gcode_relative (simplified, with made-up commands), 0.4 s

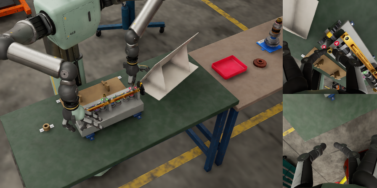R 576 -375 320, 1 1 -100, 58 81 1, 20, tips 0 -19 145, 23 103 129, 0 18 147, -23 103 129. L 417 113 162, 0 -1 -100, 46 -89 0, 12, tips 0 15 145, 23 -103 128, 0 -15 146, -23 -104 128. Base. Camera 1395 -801 1438, -49 49 -72, 71 70 0

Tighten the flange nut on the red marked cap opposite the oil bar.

T1 G91 G1 X0.0 Y0.0 Z0.0 A0.0 B0.0 C0.0 S20.3
T2 G91 G1 X0.2 Y0.7 Z-0.4 A0.0 B0.0 C44.3 S18.8
T2 M100 (thumb) 0.0 3.7 0.3
T2 M100 (middle) 0.0 -3.1 -0.2
